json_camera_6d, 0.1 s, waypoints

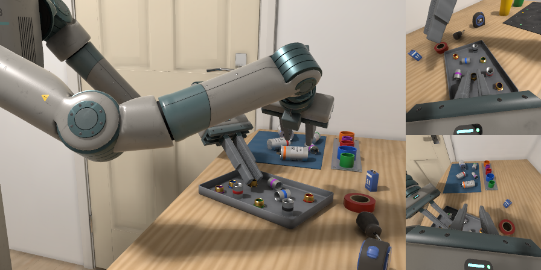R 213 3 879, 24 43 87, 89 25 -37, 36. L 115 97 918, 42 79 -45, -84 14 -53, 18. Camera 376, 0 -96 -27
{"right": {"position": [0.213, 0.003, 0.879], "rotation": [0.376, -0.868, 0.324, 0.895, 0.249, -0.370], "gripper": 0.036}, "left": {"position": [0.115, 0.097, 0.918], "rotation": [0.350, -0.602, -0.717, -0.836, 0.144, -0.529], "gripper": 0.018}}

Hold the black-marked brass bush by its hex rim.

{"right": {"position": [0.214, 0.003, 0.878], "rotation": [0.324, -0.883, 0.339, 0.915, 0.201, -0.351], "gripper": 0.036}, "left": {"position": [0.141, 0.015, 0.931], "rotation": [0.414, -0.663, -0.624, -0.830, 0.007, -0.557], "gripper": 0.000}}
